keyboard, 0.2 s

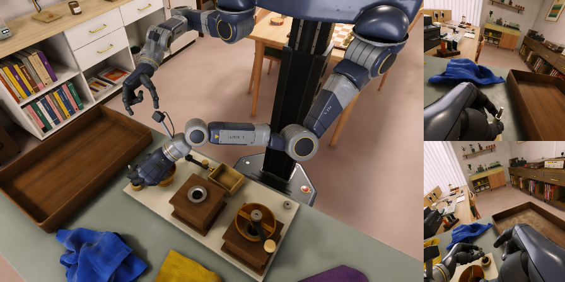R -225 493 609, 28 64 -71, -93 0 -37, 40, tips 15 9 125, 15 85 125, 6 44 74, -10 41 66, -21 39 60. L -260 624 468, -72 64 29, 38 0 93, 1, tips 15 -36 125, 15 -60 126, 6 -44 74, -10 -40 66, -21 -39 60. Base. Camera 1515, -3 73 69, 100 4 0

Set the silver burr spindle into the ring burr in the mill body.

L> r2 x1 thumb 1 -7 -3 index 1 6 -3 little 0 0 -1
